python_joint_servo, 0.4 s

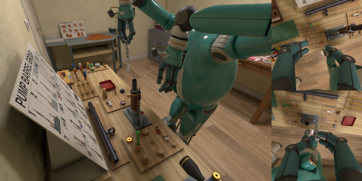R joints 131 34 -79 74 -58 100 -44, 421 34 448, 0 -1 -100, 42 -91 1, 9, tips 0 -14 145, 12 12 146, -12 13 146. L joints 140 103 -109 138 -75 79 -36, 336 287 333, 26 -2 -97, -8 -100 0, 45, tips 0 32 146, 12 -30 147, -12 -30 146. Torso joints 475. Base. Camera 542 733 617, -19 -82 -54, -97 23 -1
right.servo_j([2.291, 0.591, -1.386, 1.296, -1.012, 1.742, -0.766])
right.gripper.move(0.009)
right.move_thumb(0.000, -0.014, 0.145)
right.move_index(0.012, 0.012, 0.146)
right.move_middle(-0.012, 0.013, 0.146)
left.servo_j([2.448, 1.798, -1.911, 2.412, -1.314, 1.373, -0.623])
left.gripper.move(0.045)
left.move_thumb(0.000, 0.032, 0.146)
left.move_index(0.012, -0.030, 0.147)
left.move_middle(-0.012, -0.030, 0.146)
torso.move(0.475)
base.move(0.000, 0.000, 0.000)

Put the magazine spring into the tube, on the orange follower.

right.servo_j([2.313, 0.459, -1.377, 1.218, -1.012, 1.718, -0.711])
right.gripper.move(0.000)
right.move_thumb(0.000, -0.008, 0.142)
right.move_index(0.012, 0.007, 0.144)
right.move_middle(-0.012, 0.009, 0.144)
left.servo_j([2.448, 1.797, -1.911, 2.412, -1.314, 1.372, -0.623])
